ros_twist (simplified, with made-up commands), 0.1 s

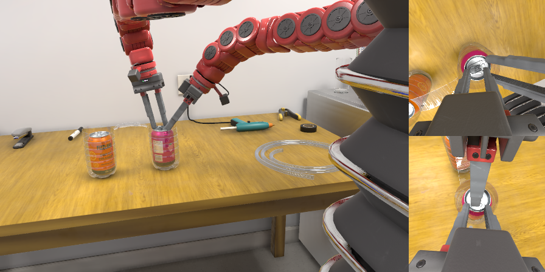R 662 223 132, 19 59 -78, 95 -30 0, 27. L 668 255 137, -5 -18 -98, -28 -94 19, 24. Camera -276 307 391, 94 -18 -30, -20 -98 -3

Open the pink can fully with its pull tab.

right_twist: {linear: {x: 0.001, y: 0.005, z: -0.001}, angular: {x: 0.00, y: 0.00, z: 0.00}}
right_gripper: {position: 0.027}
left_twist: {linear: {x: 0.001, y: -0.007, z: 0.015}, angular: {x: 0.00, y: 0.00, z: 0.00}}
left_gripper: {position: 0.019}
